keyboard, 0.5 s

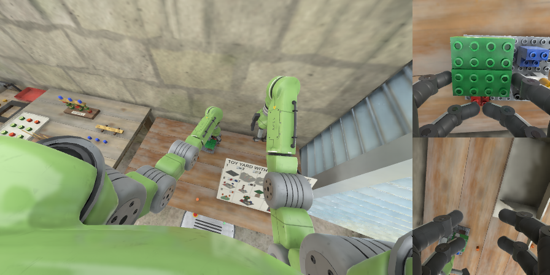R 244 544 364, 0 100 0, -1 0 -100, 40, tips 18 -28 146, 18 28 147, -18 28 147, -18 -28 147. L 41 806 493, 0 100 0, -94 0 35, 64, tips 18 40 146, 18 -40 147, -18 -9 140, -18 9 140. Base. Camera 897, 0 85 53, 100 0 0

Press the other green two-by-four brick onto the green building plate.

L> r2 z11 thumb 0 1 0 index 0 -2 -1 middle 0 -29 6 ring 0 28 5
